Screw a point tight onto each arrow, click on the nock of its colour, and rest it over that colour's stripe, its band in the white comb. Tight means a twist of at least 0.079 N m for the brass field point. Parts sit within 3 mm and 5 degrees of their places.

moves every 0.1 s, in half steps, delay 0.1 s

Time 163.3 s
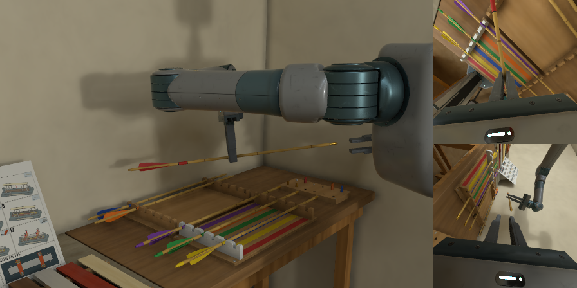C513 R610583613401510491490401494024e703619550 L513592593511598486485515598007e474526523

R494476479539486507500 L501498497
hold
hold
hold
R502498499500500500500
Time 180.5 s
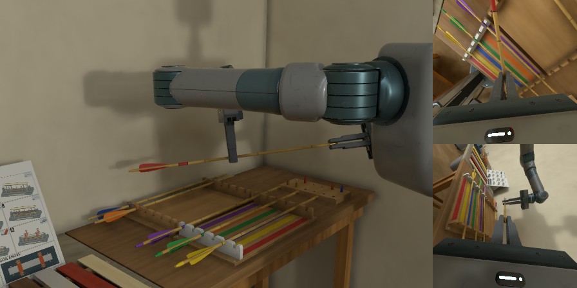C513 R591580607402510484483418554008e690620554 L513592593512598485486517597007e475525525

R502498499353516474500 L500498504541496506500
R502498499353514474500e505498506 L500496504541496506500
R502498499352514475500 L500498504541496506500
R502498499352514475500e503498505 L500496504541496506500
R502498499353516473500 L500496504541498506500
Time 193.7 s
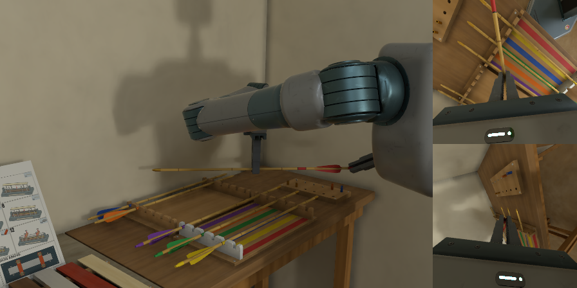C513 R614605622431550551504574433008e679628527 L532608616500600500506500400007e493548541

hold
R504498498
hold
R510498497 L495498498
R524498499 L481498498
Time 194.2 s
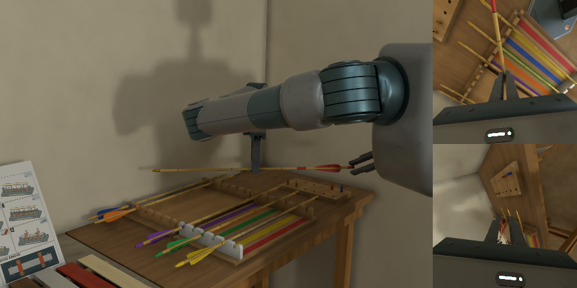C513 R615605622431550552504574433024e679628526 L532607616500600500507500400007e492548541

R543498501 L470496493500504500500
R557498503 L463496485500510500500
R555498502 L476492465500524500500
L503488443500542500500
R516500505503498501500 L531482418500564500500
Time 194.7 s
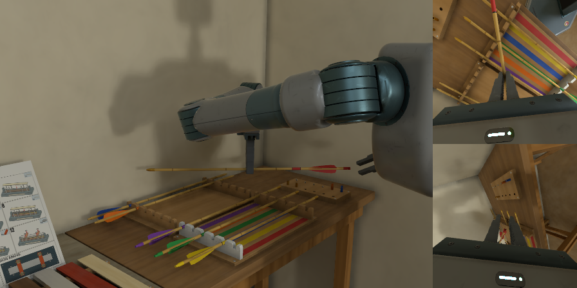C513 R622605622431550552504574433024e686628526 L527607614500600500503500400007e489548538

R496506515506494504500 L551480396500584500500
R483516538513488509500 L555478390498596501500e465490461
R470530566522480518500 L552480394498602501500e471488468
R459542592532474524500 L543484416497604499500e478484478
R450550612539470530500e498492550 L530490443497606499500
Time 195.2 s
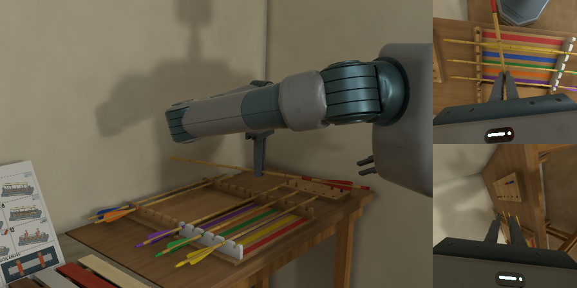C513 R623607626427546551505577436024e688628527 L534604597500600501454501411007e482547529

R451550613542472531500e485490565 L518496464497606499500
R459544601538476528500e477488570 L507500479498604501500
R470532575529484522500 L505512473499604503500
R482518545518490513500 L503528456501604506500
R490506521510496506500 L504550431503604510500
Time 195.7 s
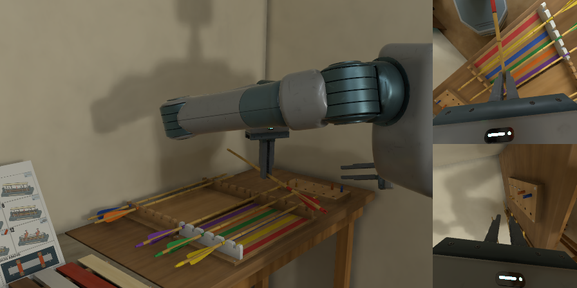C513 R614617647412518543499591459024e687626538 L538603587500600500406500466007e479544527

L504570404504602513500
L506586390504598516500
L506594390503592514500
L507596405502576513500
L504590431502556508500
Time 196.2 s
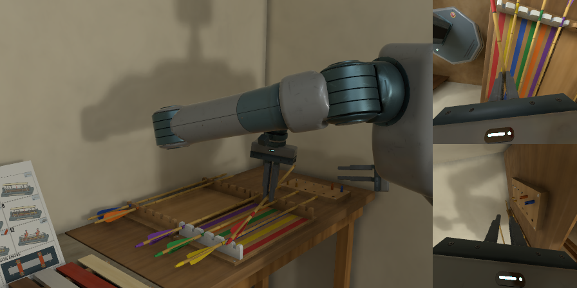C513 R612618651410512541496593464024e685625541 L539618569492600506410490543007e475550518

L505574455501536506500
L502546477
L502522490
hold
hold
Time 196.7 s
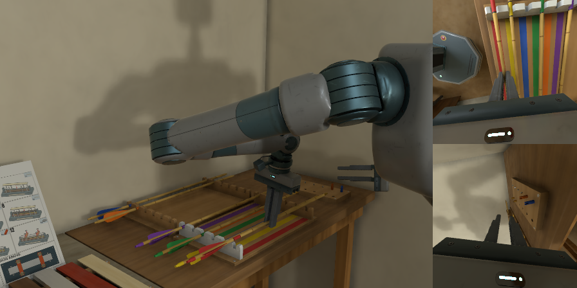C513 R612618652410512541496593464024e685625541 L539631560489599509426486565007e474557512

L502498499502500499500
hold
hold
L502502499
L502508499502502499500
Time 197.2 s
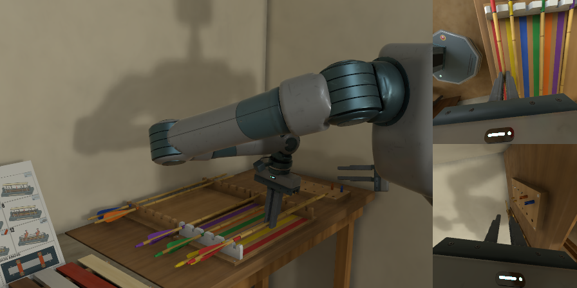C513 R612618652410512541496593464024e685625541 L539632560490599509426486565007e474557511

L502518499e501504497
L502526499e501508497
L502526499
L501522497
hold
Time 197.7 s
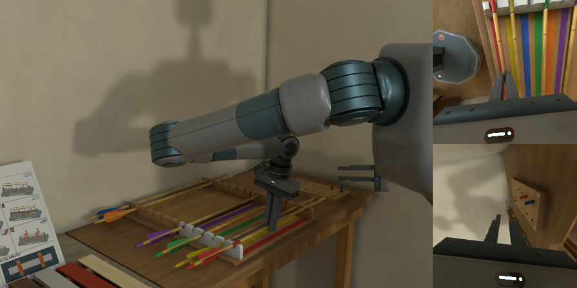C513 R612618652410512541496593464024e685625541 L540636560490599510426486566007e474558511

L501506497500500500515
hold
hold
L502498499
L502496499
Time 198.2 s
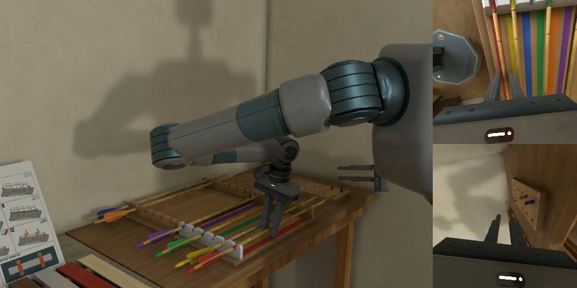C513 R612618652410512541496593464024e685625541 L540637560490599510426486566022e474559511

L502484499
L502472499
L494452505
L480444514501500502500
L452450539504500504500
L426468561505500506504
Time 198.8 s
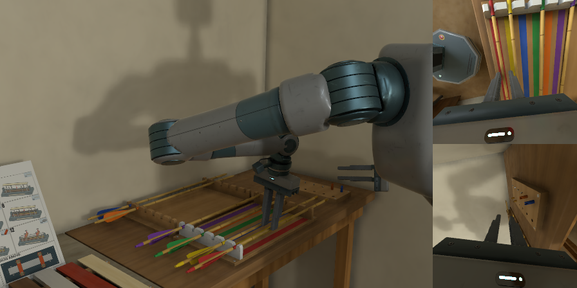C513 R612618652410512541496593464024e685625541 L539631561490599510426486566022e473556511

L400484586506500508500
L382494601507500510500e486464494
L374496610510500511500
L368496612511500513500
L368498612511500513500
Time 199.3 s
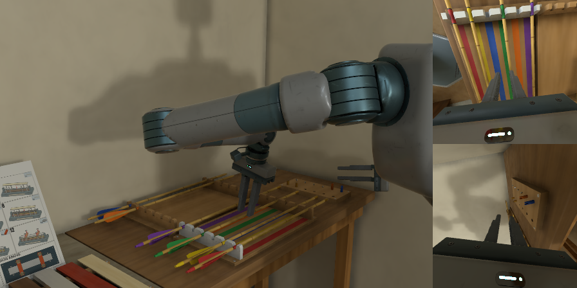C513 R612618652410512541496593464024e685625541 L520628578485598514427480565026e470549510

L367498615511500513500
L367498615511500513500
L367498615511500513500e516492537
L369498614511500513500e521494543
L371496613511500513500e527496549
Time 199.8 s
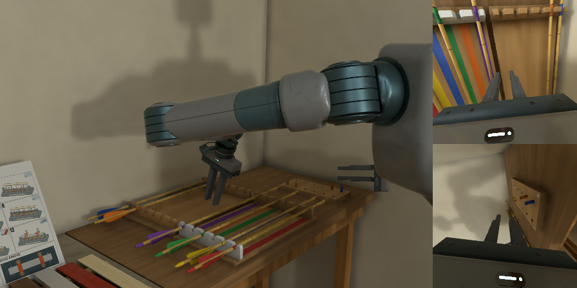C513 R612618652410512541496593464024e685625541 L493628602478595520429470564026e471546513

L377496608512500512500e531502554
L388496598510500511500e536502558
L411498578509500509500
L436498556
L464498531
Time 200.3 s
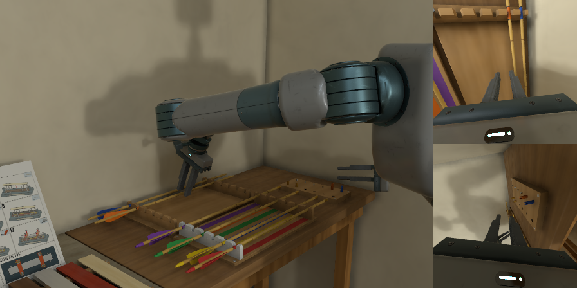C513 R612618652410512541496593464024e685625541 L468628623472593525431462562026e477545524

L483496515504500503500
hold
hold
hold
L498508501
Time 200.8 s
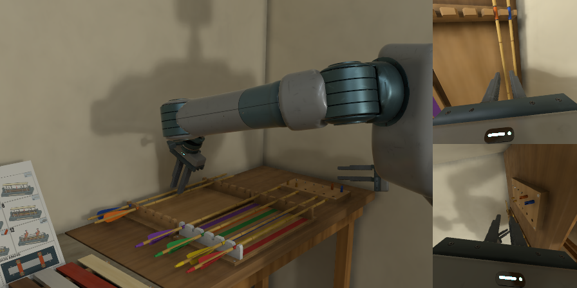C513 R612618651410512541496593464024e685626541 L463628628470592527432460561026e479546526

L496520504
L489540510
L485552514
L485550514
L487536511501500502500
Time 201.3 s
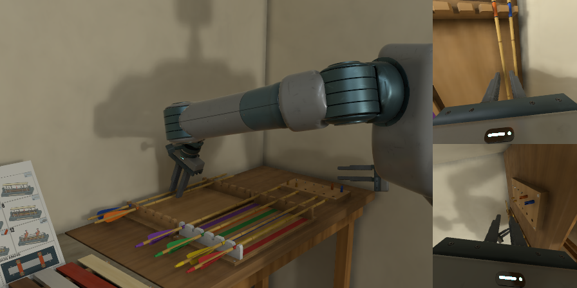C513 R612618652410512541496593464024e685626541 L462633629470592527432460561026e481549528

L494518505
L497506499501500502474
hold
hold
hold
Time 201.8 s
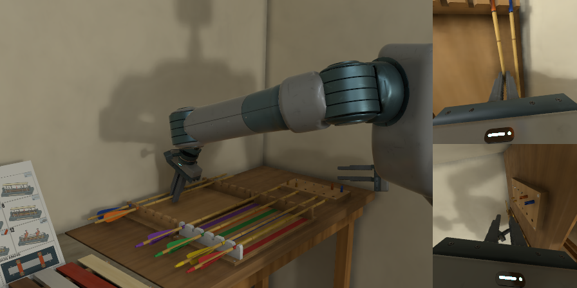C513 R612618652410512541496593464024e685626541 L460638631469591527432459561008e484552530

hold
L502494499
L502488499
L502466499
L504440498
L505412497501500506500e482452495
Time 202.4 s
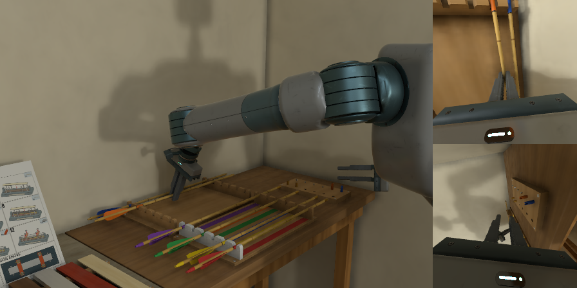C513 R612618652410512541496593464024e685626541 L460636631469591527432459561007e484551530

L513394494504502516500
L525384497506504535500
L537380497508508552500
L554370505510514569500
L566358512510518580500
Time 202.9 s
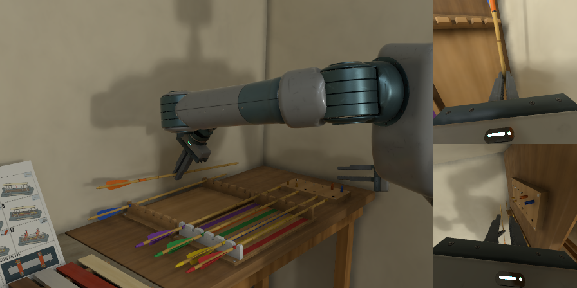C513 R612618651410512541496593464024e685625541 L464614630453582531443444561007e479541527

L581346524511526586500e530448552
L591340535508530588500
L605340544504536585500
L617342551501538582500
L630348560496542578500e570434577
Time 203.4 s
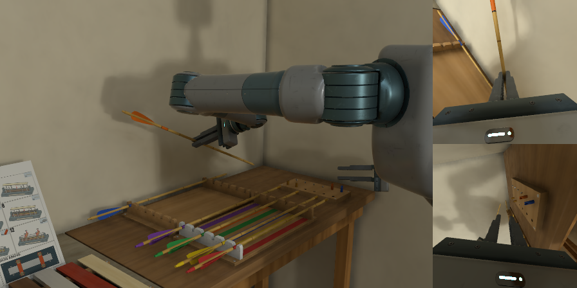C513 R612618652410512541496593464024e685626541 L481584637423542549497422563007e484530536

L644354565493544575500e578428575
L658364571489544572500e586420574
L670376577485546570500e594426572
L682390579484546566500e600424567
L690402582480548563500e606424561
